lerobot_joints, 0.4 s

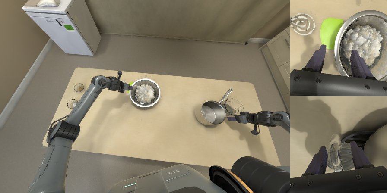R joints 105 115 -139 81 -45 4 62, 166 -711 847, 20 -1 -98, 4 100 0, 55. L joints 50 20 -57 73 -62 -34 -94, 592 38 907, 29 -33 -90, -49 -86 16, 58. Torso joints 506. Base. Camera 214 -13 1613, 35 -9 -93, -24 -97 0
{"right_j1.pos": 105.3, "right_j2.pos": 114.7, "right_j3.pos": -138.9, "right_j4.pos": 81.5, "right_j5.pos": -44.5, "right_j6.pos": 4.0, "right_j7.pos": 61.9, "right_grip.pos": 59, "left_j1.pos": 50.0, "left_j2.pos": 19.6, "left_j3.pos": -56.9, "left_j4.pos": 73.2, "left_j5.pos": -61.9, "left_j6.pos": -33.6, "left_j7.pos": -93.6, "left_grip.pos": 61, "t1.pos": 505.8, "forward.pos": 0.0, "left.pos": 0.0, "turn_left.pos": 0.0}

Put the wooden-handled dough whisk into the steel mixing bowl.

{"right_j1.pos": 100.3, "right_j2.pos": 117.5, "right_j3.pos": -130.0, "right_j4.pos": 85.3, "right_j5.pos": -48.9, "right_j6.pos": 3.2, "right_j7.pos": 61.4, "right_grip.pos": 59, "left_j1.pos": 50.0, "left_j2.pos": 19.6, "left_j3.pos": -56.9, "left_j4.pos": 73.2, "left_j5.pos": -61.9, "left_j6.pos": -33.7, "left_j7.pos": -93.5, "left_grip.pos": 61, "t1.pos": 505.9, "forward.pos": 0.0, "left.pos": 0.1, "turn_left.pos": 0.0}
